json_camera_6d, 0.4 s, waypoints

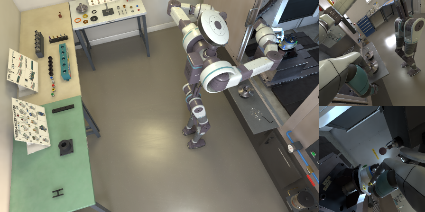R 1072 -588 2077, 48 75 45, 88 -39 -28, 0, tips 22 49 153, 23 77 154, 9 55 81. L 607 -606 2234, 9 51 85, -34 -79 51, 19, tips 22 -31 153, 23 -85 155, 9 -55 93. Base. Camera 1805, -5 -53 -84
{"right": {"position": [1.072, -0.588, 2.077], "rotation": [0.029, -0.530, 0.847, 0.876, -0.394, -0.277], "gripper": 0.000, "thumb": [0.022, 0.049, 0.153], "index": [0.023, 0.077, 0.154], "middle": [0.009, 0.055, 0.081]}, "left": {"position": [0.607, -0.606, 2.234], "rotation": [-0.937, 0.335, -0.100, -0.338, -0.791, 0.510], "gripper": 0.019, "thumb": [0.022, -0.031, 0.153], "index": [0.023, -0.085, 0.155], "middle": [0.009, -0.055, 0.093]}, "base": [0.000, 0.000, 0.000]}

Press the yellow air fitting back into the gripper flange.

{"right": {"position": [1.071, -0.586, 2.074], "rotation": [0.094, -0.670, 0.736, 0.856, -0.323, -0.404], "gripper": 0.000, "thumb": [0.023, 0.054, 0.151], "index": [0.024, 0.072, 0.153], "middle": [0.009, 0.055, 0.081]}, "left": {"position": [0.607, -0.606, 2.234], "rotation": [-0.937, 0.335, -0.100, -0.338, -0.791, 0.510], "gripper": 0.019, "thumb": [0.022, -0.031, 0.153], "index": [0.022, -0.085, 0.154], "middle": [0.009, -0.055, 0.093]}, "base": [0.000, 0.000, 0.000]}
